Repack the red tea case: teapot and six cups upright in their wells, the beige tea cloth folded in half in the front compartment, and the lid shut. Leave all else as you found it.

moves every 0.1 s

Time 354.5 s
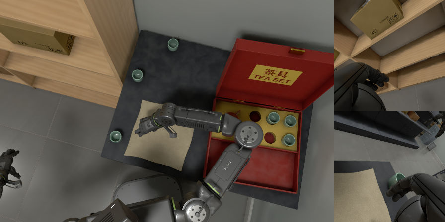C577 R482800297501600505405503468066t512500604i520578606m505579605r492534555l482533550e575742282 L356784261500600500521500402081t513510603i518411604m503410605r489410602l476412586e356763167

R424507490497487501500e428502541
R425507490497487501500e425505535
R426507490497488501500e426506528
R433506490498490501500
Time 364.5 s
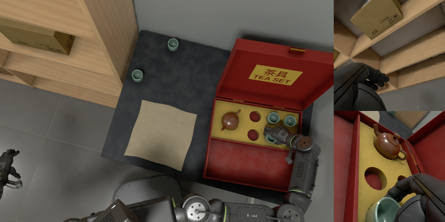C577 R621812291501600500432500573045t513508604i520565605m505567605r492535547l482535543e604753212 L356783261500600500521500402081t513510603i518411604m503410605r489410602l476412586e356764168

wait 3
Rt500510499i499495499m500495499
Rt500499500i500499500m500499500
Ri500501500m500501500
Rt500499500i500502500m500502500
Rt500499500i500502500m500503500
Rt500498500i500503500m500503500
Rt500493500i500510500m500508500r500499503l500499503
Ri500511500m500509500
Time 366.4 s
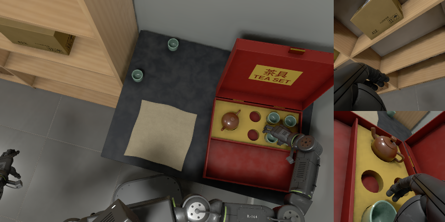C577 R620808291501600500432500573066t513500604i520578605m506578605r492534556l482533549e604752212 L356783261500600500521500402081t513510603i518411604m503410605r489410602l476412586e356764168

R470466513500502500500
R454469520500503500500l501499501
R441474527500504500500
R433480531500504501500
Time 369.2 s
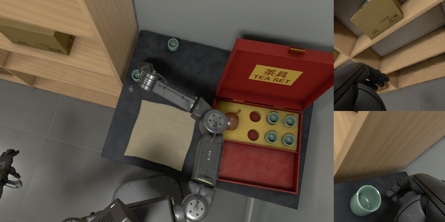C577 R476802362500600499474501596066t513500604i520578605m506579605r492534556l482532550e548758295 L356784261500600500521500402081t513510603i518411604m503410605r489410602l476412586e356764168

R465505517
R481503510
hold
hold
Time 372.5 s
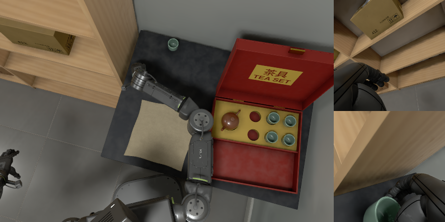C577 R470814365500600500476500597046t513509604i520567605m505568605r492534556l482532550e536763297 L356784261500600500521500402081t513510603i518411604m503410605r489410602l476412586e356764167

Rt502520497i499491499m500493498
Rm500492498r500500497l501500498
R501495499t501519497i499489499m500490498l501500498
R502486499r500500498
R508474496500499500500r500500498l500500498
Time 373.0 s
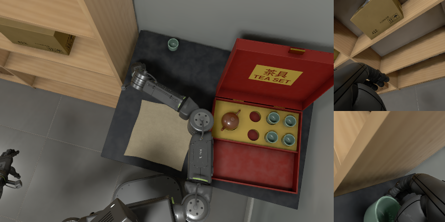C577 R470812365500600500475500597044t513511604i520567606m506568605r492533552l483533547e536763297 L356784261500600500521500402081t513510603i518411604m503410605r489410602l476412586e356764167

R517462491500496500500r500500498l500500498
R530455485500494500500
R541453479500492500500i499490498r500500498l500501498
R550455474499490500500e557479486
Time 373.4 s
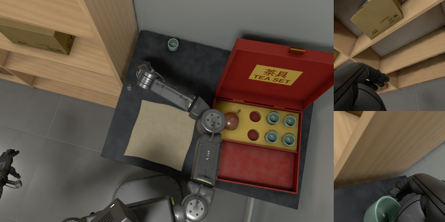C577 R478799361500600500470500595044t513511604i520566605m506568605r492533550l482533545e546758296 L356784261500600500521500402081t513510603i518411604m503410605r489410602l476412586e356764167

R556459470499489500500e563481479
R560464468499489500500r500501498l500501499
R562469466499489500500
R564473465499489500500
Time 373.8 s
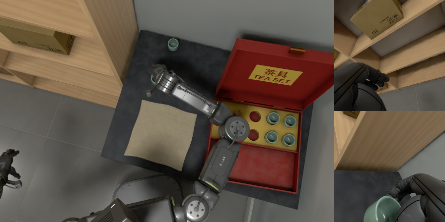C577 R496788352500600500459500591044t513511604i520566605m506568605r492534548l482534543e565753289 L356784261500600500521500402081t513510603i518411604m503410605r489410602l476412586e356764167

R565477464499489500500
R566481463499489500500
R567485463499489500500r499501499l500501499
R567488463499489500500
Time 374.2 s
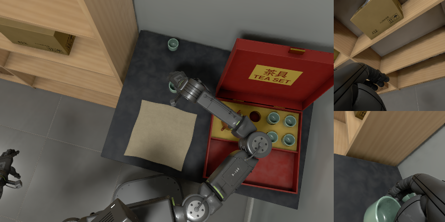C577 R515783341500600500449500586044t513511604i520566605m506568605r492535547l482535543e583751275 L356784261500600500521500402081t513510603i518411604m503410605r489410602l476412586e356764167

R567491463499490500500
R567493463500491500500
R568496463500491500500
R568499463499492500500
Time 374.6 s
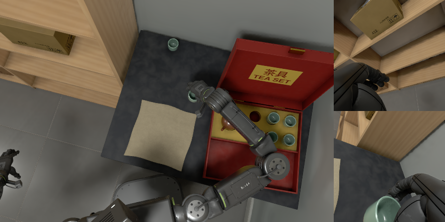C577 R535781330500600500441500581044t513511604i520566605m506568605r491535547l482535542e596750257 L356783261500600500521500402081t513510603i518411604m503410605r489410602l476412586e356764167

R568502463499492500500
R567504463499493500500
R567507463500494500500e517497440
R567510463500494500500
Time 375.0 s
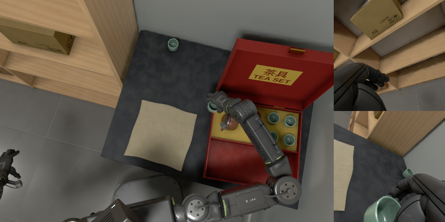C577 R556782319500600500435500576044t513511604i520566605m506568605r491535547l482535542e603748238 L356784261500600500521500402081t513510603i518411604m503410605r489410602l476412586e356764168

R567513464500495500500
R566516464499495500500
R565519465499496500500
R564522466499496500500
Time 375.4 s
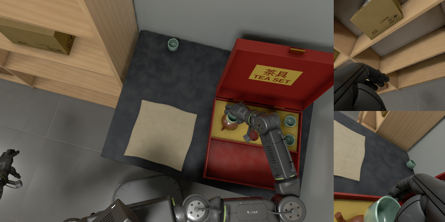C577 R573787309500600500432500573044t513511604i520566605m506568605r491535547l482535542e605748222 L356783261500600500521500402081t513510603i518411604m503410605r489410602l476412586e356764168

R563525467500497500500e499505464
R561529468500497499500
R558533470
R551534474500498499500
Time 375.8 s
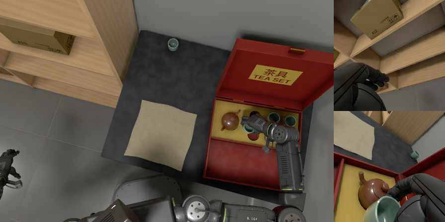C577 R592795299499600500429500571044t513511604i520566605m506568605r491535547l482535542e604749212 L356783261500600500521500402081t513510603i518411604m503410605r489410602l476412586e356764168

R540531480
R527523486
hold
hold
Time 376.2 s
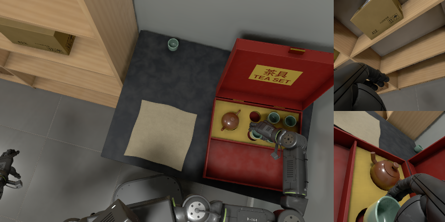C577 R603804294500600500429500570044t513511604i520566605m506568605r491535547l482535542e604751209 L356783261500600500521500402081t513510603i518411604m503410605r489410602l476412586e356764168

hold
R500500500
R500500500
hold
R500502500
R499507500
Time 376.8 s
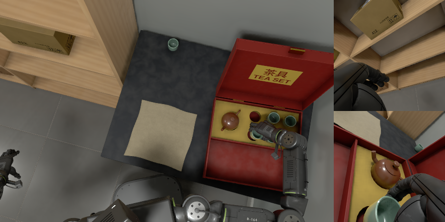C577 R603804294500600500429500570044t513511604i520566605m506568605r491535547l482535542e604751209 L356783261500600500521500402081t513510603i518411604m503410605r489410602l476412586e356764168

R499513500
R499517500
R499519500
R499518500
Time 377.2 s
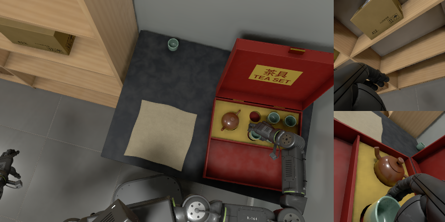C577 R603809294500600500429500570044t513511604i520566605m506568605r491535547l482535542e604751210 L356783261500600500521500402081t513510603i518411604m503410605r489410602l476412586e356764168

R499514500
R500508499
hold
R500501499
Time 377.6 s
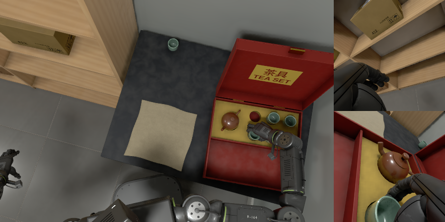C577 R603812294500600500429500570044t513511604i520566605m506568605r491535547l482535542e604751210 L356783261500600500521500402081t513510603i518411604m503410605r489410602l476412586e356764168

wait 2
Rt502515498i499492499m499493498r500501500
Rt501505500i500497500m500498500
Rt500499500i500501500m500501500r500499500
Rt500499500i500501500r500499500
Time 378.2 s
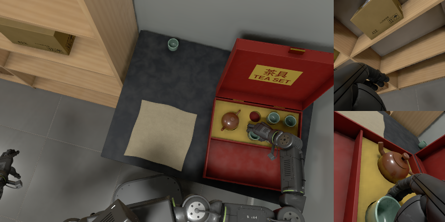C577 R603812294500600500429500570047t513509604i520568605m505569605r491535547l482535542e604751210 L356783261500600500521500402081t513510603i518411604m503410605r489410602l476412586e356764168

Rt500498500i500502500m500502500
Rt500498500i500502500m500502500
Rt500495500i500506500m500506500r500500501l500499501
Rt500492500i500510500m500509500r500500503l501498502
Ri500508500m500507500r500501504l500499503
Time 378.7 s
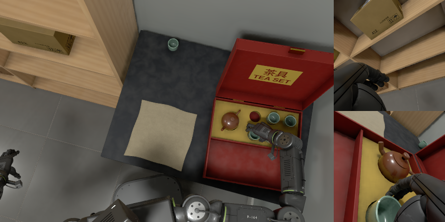C577 R603812294500600500429500570061t513503605i520576605m505577605r491534549l482534544e604752210 L356783261500600500521500402081t513510603i518411604m503410605r489410602l476412586e356764168

Rr500499505l500499503
R500497500r500500503l500499505
R500487500r500500503
R497475501r500500502
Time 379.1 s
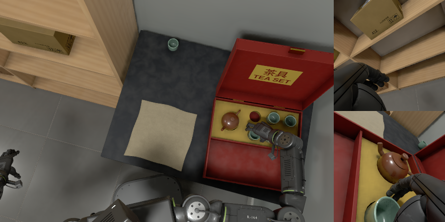C577 R603811294500600500429500570066t513500604i520578605m505578605r492535553l482533549e604751210 L356783261500600500521500402081t513510603i518411604m503410605r489410602l476412586e356764168

R487464506500503500500
R474458512500506500500r500500501l501500501
R459459520500509500500r500500501
R448463526500512500500
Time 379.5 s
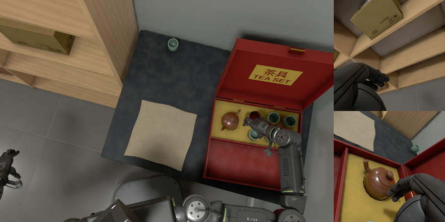C577 R595799298500600500433501574066t513500604i520578605m505578605r492534555l482533550e604749210 L356783261500600500521500402081t513510603i518411604m503410605r489410602l476412586e356764168

R440471531500514501500
R436477534500515501500e502495528
R434483536501517501500e502499534
R434487537501518501500
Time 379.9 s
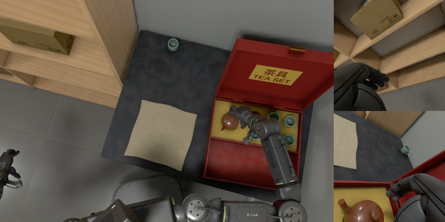C577 R576792309501600499446501584066t513500604i520578605m505578605r492534555l482533550e605747217 L356783261500600500521500402081t513510603i518411604m503410605r489410602l476412586e356764168

R435492540501520501500
R437497543501522501500
R440503547501524501500
R444507551501525500500
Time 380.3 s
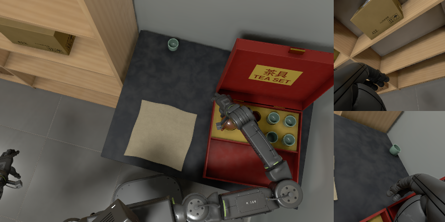C577 R557791322500600499466501594066t513500604i520578605m505578605r492534555l482533550e604748234 L356783261500600500521500402081t513510603i518411604m503410605r489410602l476412586e356764168

R452512555501526500500
R461515559502526500500
R471518561502526500500
R480519562501527500500e463513563
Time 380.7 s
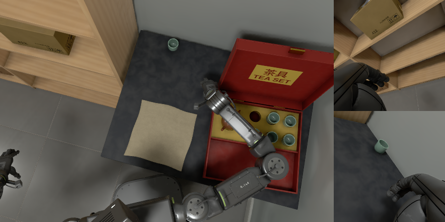C577 R546795338500600499489501599066t513500604i520578605m505578605r492534555l482533550e596753256 L356784261500600500521500402081t513510603i518411604m503410605r489410602l476412586e356764168

R489518564501527500500
R496517565501527500500
R502515567501527499500
R506514568501526499500
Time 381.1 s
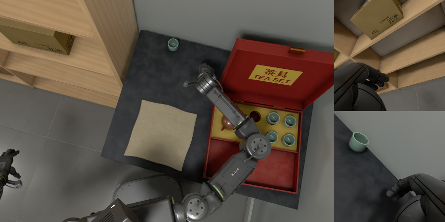C577 R543801361499600499520501598066t513500604i520578605m505578605r492534555l482533550e584757273 L356783261500600500521500402081t513510603i518411604m503410605r489410602l476412586e356764168

R510511569501526499500
R511508568501524499500
R511505559501521499500
R510503545501516499500
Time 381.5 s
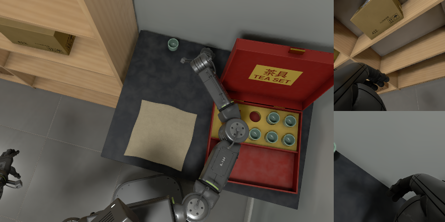C577 R546803381499600500543501590066t513500604i520578605m505578605r492534555l482533550e566759288 L356784261500600500521500402081t513510603i518411604m503410605r489410602l476412586e356764168

R508501528
hold
hold
hold
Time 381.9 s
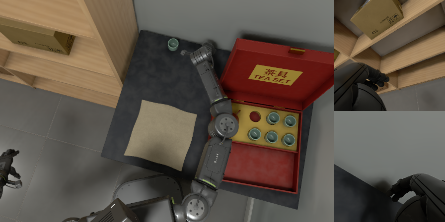C577 R547804387500600500548500588066t513500604i520578605m505578605r492534555l482533550e557759292 L356784261500600500521500402081t513510603i518411604m503410605r489410602l476412586e356764167

hold
R501500499
hold
hold
hold
R500500498
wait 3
B500500501
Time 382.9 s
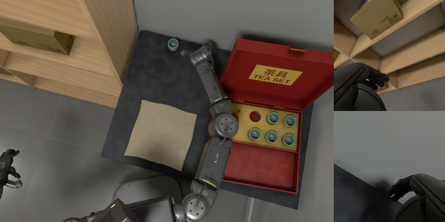C577 R547804386500600500548500588066t513500604i520578605m505578605r492534555l482533550e557759292 L356784261500600500521500402081t513510603i518411604m503410605r489410602l476412586e356764168

B502496511
B505490528
B508483547
B511479557
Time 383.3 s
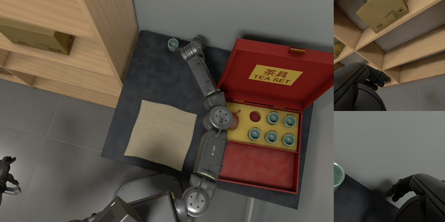C577 R533804395500600500540500592066t513500604i520578605m505578605r492534555l482533550e553759300 L354784253500600500530500404081t513510603i518411604m503410605r489410602l476412586e361764161

B511478559
B510481552
B506486537
B503494517
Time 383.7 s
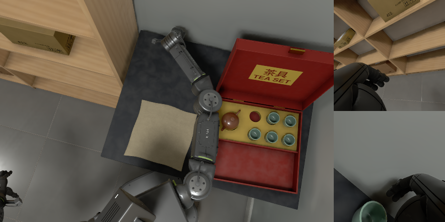C577 R513804406500600500528500596066t513500604i520578605m505578605r492534555l482533550e543759315 L354784241500600500542500409081t513510603i518411604m503410605r489410602l476412586e374764150

hold
hold
hold
hold
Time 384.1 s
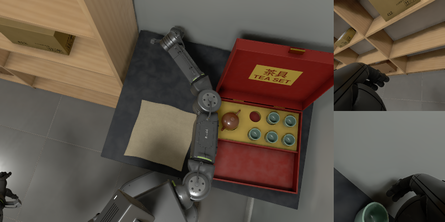C577 R512804405500600500528500596066t513500604i520578605m505578605r492534555l482533550e543759315 L353784241500600500542500409081t513510603i518411604m503410605r489410602l476412586e374764149

hold
hold
hold
R500509500
R500518501
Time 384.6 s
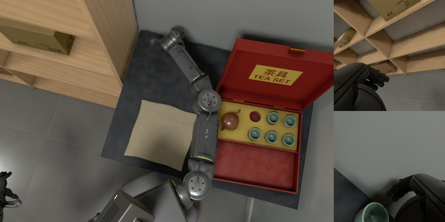C577 R512804405500600500528500596066t513500604i520578605m505578605r492534555l482533550e543759315 L354784241500600500542500409081t513510603i518411604m503410605r489410602l476412586e374764150

R500527501
R501527501
R501521500
R501512499500500500500
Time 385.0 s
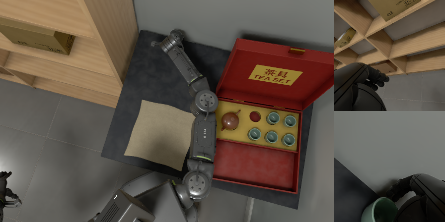C577 R512811406500600500528500596066t513500604i520578605m505578605r492534555l482533550e541763315 L354784241500600500542500409081t513510603i518411604m503410605r489410602l476412586e374764150

hold
hold
hold
hold
Rt500505500i500495500m500495500
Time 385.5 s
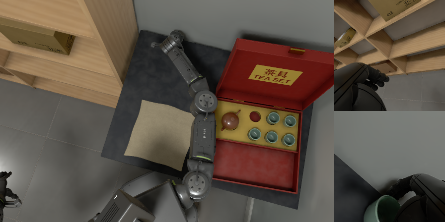C577 R512814406500600500528500596066t513500604i520578605m505578605r492534555l482533550e540763315 L354784241500600500542500409081t513510603i518411604m503410605r489410602l476412586e374764150

hold
Rt500505500i500495500m500495500
Rt500505500i500495500m500495500
Rt500505500i500495500m500495500
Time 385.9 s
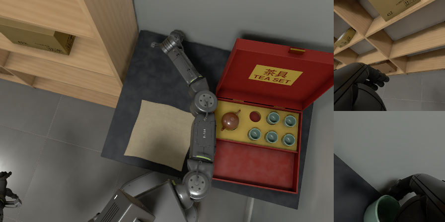C577 R512813406500600500528500596053t513506605i520571605m505572605r492534555l482533550e540763315 L354784241500600500542500409081t513510603i518411604m503410605r489410602l476412586e374764150

Rt500505500i500495500m500495500
Rt500504500i500495500m500495500
Rt499500500i500495500m500498500
Rt500501500i500499500
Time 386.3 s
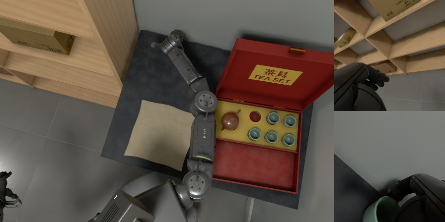C577 R512813406500600500528500596047t512508605i520567605m505568605r492534555l482533550e540763315 L354784241500600500542500409081t513510603i518411604m503410605r489410602l476412586e374764150

Rt500508499i499498499m500497499l500500499
Rt501516498i499495499m500494498r500500497l500500498
Rt501520497i499492499m500491498
R501493498500499500500l501500498
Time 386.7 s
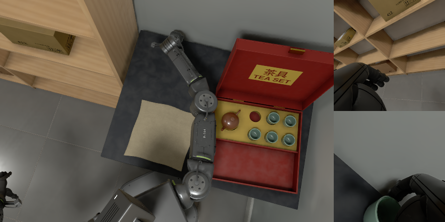C577 R512814406500600500528500596044t513510604i520567605m505568605r492534553l482533548e540763315 L354784241500600500542500409081t513510603i518411604m503410605r489410602l476412586e374764150

R502481497500498500500t501519497i499490499m500489498r500500498l501500498
R507469489500495500500r500500498
R513460476500491500500r500500498l500500498
R521457461500487500500
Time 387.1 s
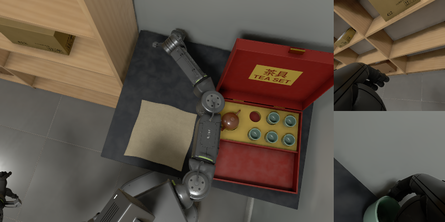C577 R514805402500600500522500597044t513510604i520566605m505567605r492534551l483533546e546761314 L354784241500600500542500409081t513510603i518411604m503410605r489410602l476412586e374764150

R526459449500483500500m500490498r500500498l500500498e575485475
R528463440499481500500e576484468
R528467436499479500500
R527471433499479500500r500501498l500501499
